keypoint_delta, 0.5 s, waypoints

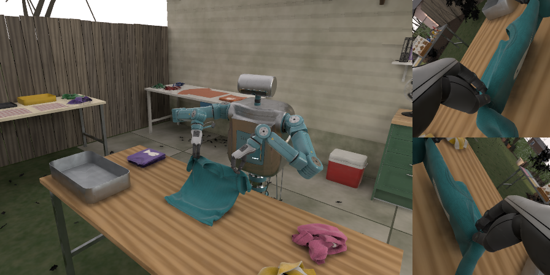R -35 588 1322, 1 100 0, -17 0 -99, 0, tips 16 44 122, 23 55 125, 5 54 124. L 168 587 1153, 0 100 -1, 94 0 35, 0, tips 17 -45 122, 21 -58 125, 3 -51 123. Base. Camera 1576, 1 34 94, 100 -2 0

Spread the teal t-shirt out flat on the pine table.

R482499478498501500497500491t504527485i496478489m500491495 L483500477497500499497500498t503474485i499525488m501506496 B469500499
